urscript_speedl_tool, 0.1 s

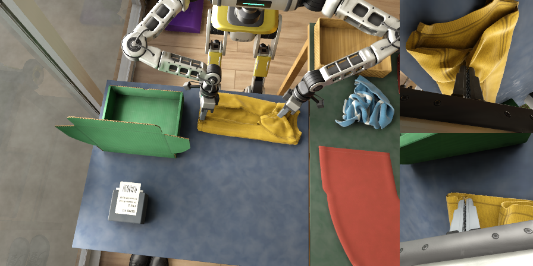R 6 1191 439, -18 88 -44, -7 43 90, 2. L 324 1177 444, -35 90 -25, -48 -40 -78, 3. Base. Camera 1220, 0 96 29, 100 0 0

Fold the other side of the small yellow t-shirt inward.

speedl(in_tool([-0.004, 0.013, -0.019, 0.00, 0.00, 0.00]), a=5) # right
rq_move(212) # right
speedl(in_tool([-0.002, 0.001, -0.007, -0.08, 0.02, 0.01]), a=5) # left
rq_move(209) # left
set_base([0.000, 0.000, 0.00])
